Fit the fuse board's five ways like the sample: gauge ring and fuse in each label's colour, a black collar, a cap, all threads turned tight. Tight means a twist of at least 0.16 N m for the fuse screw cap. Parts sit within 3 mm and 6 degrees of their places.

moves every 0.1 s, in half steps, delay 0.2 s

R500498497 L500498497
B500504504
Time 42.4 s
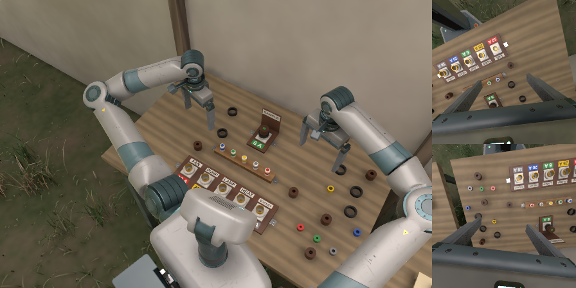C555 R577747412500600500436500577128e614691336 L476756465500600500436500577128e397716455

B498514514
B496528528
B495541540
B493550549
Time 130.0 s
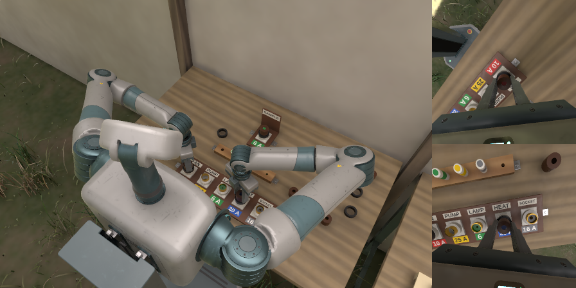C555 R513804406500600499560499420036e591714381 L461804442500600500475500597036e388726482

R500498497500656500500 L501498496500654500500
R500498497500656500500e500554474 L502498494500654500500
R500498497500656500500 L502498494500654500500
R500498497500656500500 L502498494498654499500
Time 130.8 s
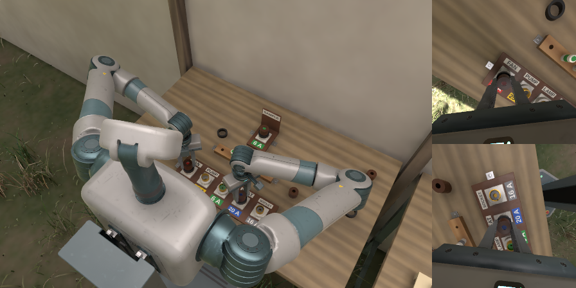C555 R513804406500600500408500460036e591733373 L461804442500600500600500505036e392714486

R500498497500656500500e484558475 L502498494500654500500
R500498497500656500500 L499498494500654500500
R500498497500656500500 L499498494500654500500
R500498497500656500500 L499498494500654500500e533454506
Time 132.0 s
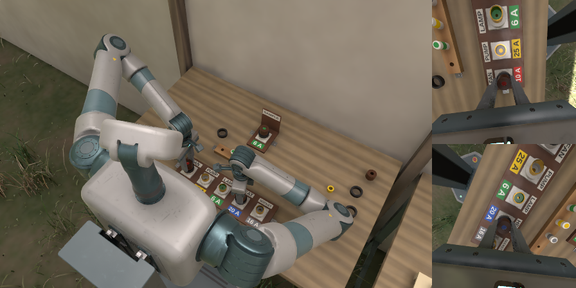C555 R513805406500600500528500596035e581760361 L461805442500600500443500418036e405695489

hold
hold
R500498497500502500514 L501498496500500500510
hold
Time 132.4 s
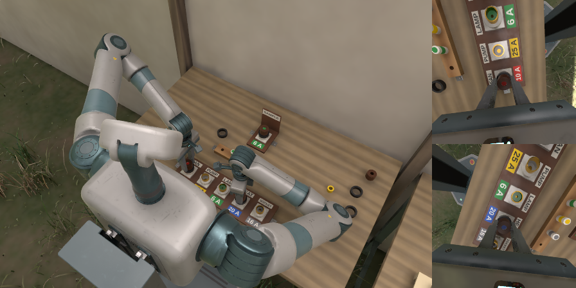C555 R513805406500600500532500595035e581761360 L461805442500600500440500420036e406694489

hold
hold
hold
R500480497 L500498497500486500500
R501454498 L500498497500468500500
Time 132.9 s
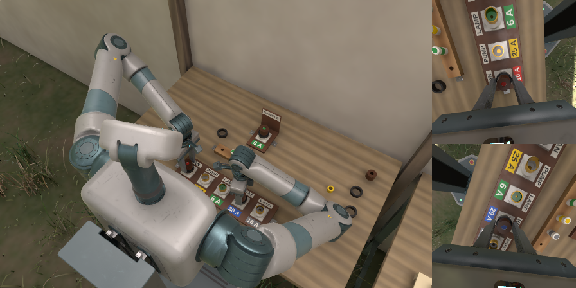C555 R513805406500600500533500595049e580761360 L461805442500600500440500420046e406694489

R508430499 L500498497500452500500
R520420500500500500494 L500498497500446500500
R552436505e548440500 L498498499500456500500
R594460510e586406471
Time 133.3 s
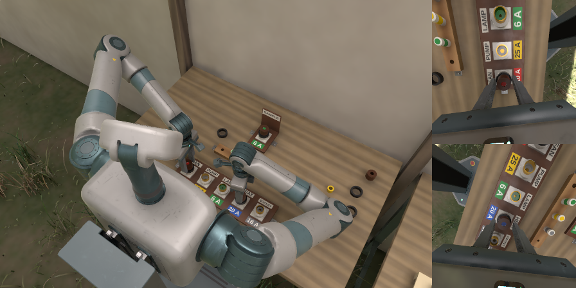C555 R514799406500600500533500595049e581759362 L461805442500600500450500413046e405696489

R631488514e605400435
R653508516e599416410
R663520516e580440398
R666524518
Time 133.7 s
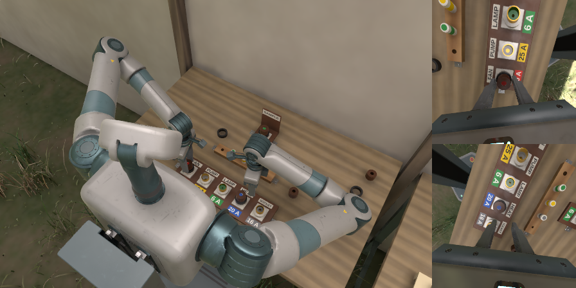C555 R528792408500600500533500595043e591748360 L461805442500600500468500405046e403697489

R668526519
R668526519
R668528519
R669528518
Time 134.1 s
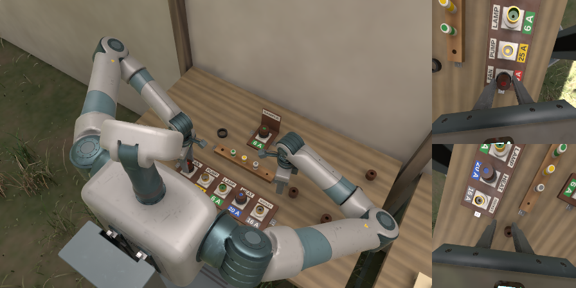C555 R554796411499600499533501595043e603739344 L461804442500600500468500405046e403697489

R668528519
R666526518
R652524517
R631520514
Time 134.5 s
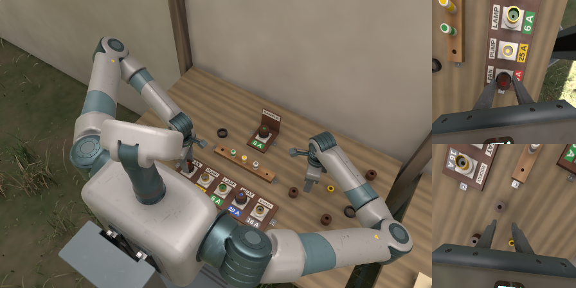C555 R581801414499600499533501595043e607735334 L461804442500600500468500405046e403697489

R595520511
R559520506
R528520504
R510518500
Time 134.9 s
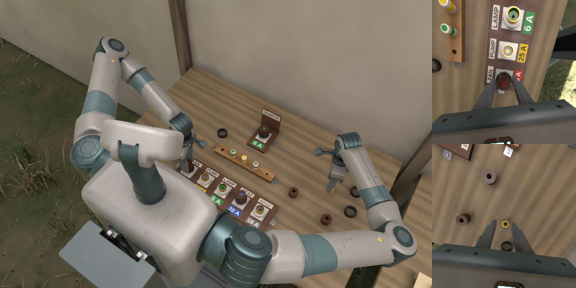C555 R600804416499600499533501595043e608733332 L461804442500600500468500405046e403697489

hold
R498506499
hold
hold
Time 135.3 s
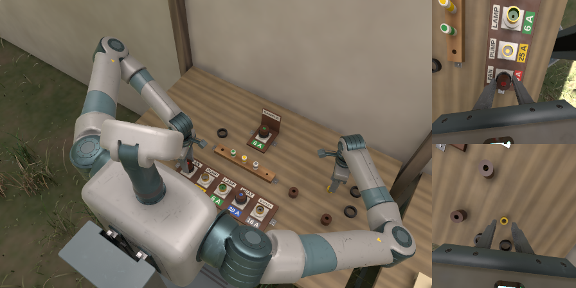C555 R603807417500600500533500595043e608734332 L461804442500600500468500405046e403697489

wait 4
R497496500
L497500500
hold
hold
hold
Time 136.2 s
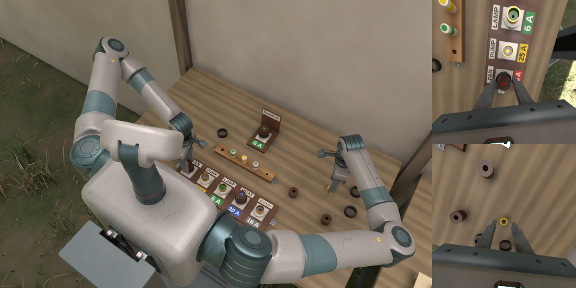C555 R603807417500600500533500595043e608734332 L461805442500600500468500405046e403697489

R497512498
R497528498
R497540498
R498540499
R498530499
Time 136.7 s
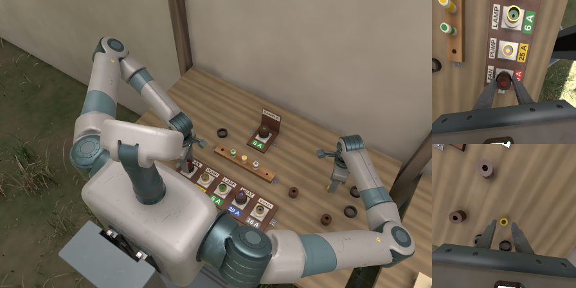C555 R603808417500600500533500595043e607735332 L461805442500600500468500405046e403697489

R498518499
R498508499
hold
hold
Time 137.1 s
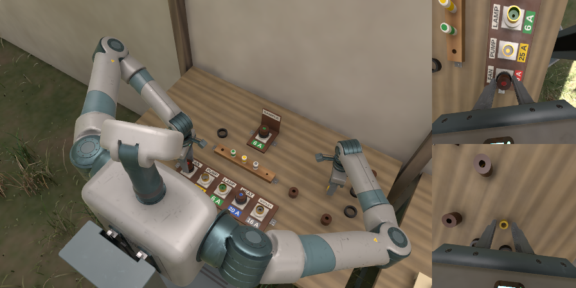C555 R603815417500600500533500595043e606738332 L461805442500600500468500405046e403697489

hold
R498498499500500500460 L500498497500500500460
R498498499500500500460 L500498497500500500460
R498498499500500500465 L498498496500500500464
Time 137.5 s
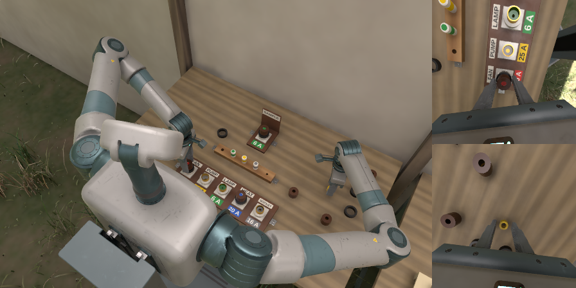C555 R603815417500600500533500595043e606738332 L461805442500600500468500405046e403697489

hold
L498498496500504500500
L498498496500520500500
L498498496500536500500
L498498496500546500500
